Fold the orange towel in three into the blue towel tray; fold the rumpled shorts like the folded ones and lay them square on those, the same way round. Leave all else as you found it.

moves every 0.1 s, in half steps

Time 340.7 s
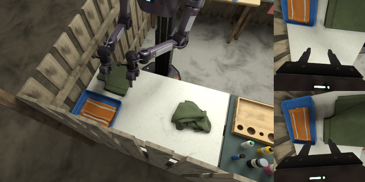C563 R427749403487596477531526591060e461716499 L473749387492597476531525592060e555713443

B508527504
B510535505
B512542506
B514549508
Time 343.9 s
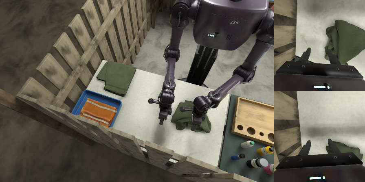C563 R517762326489596476522526594060e541728426 L564762315495597475521525594060e640724380

R501540502e499540498 L501540504e499540498
R501540502e499540498 L501540502e499540498
R501540502e499540498 L500540500e499540498
R501538502e500540497 L501538502e497540500
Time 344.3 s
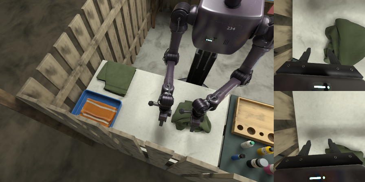C563 R518771326489596476522526594060e541737426 L564771315495597475521525594060e640733380

R501528502e499540496 L501528502e496540501
R501512502e499526496 L501514502e496526501
R501502502
hold
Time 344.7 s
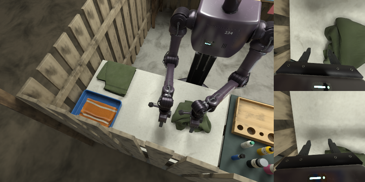C563 R517775326489596476522526594060e541742426 L564775316495597475521525594060e639739380

L501500502
hold
hold
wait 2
Le489494493
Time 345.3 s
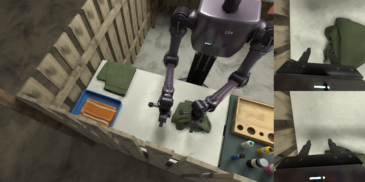C563 R517775326489596476522526594060e541742426 L564775316495597475521525594060e639739380

hold
Le485494491
hold
Le484490487
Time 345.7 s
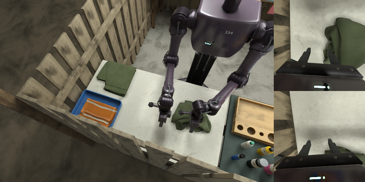C563 R517775326489596476522526594060e541742426 L564775315495597475521526594060e637738378

Le482488484
Le485488484
R497500505501496502500 L498502501
R488498514501488502500 L491502502504502499500
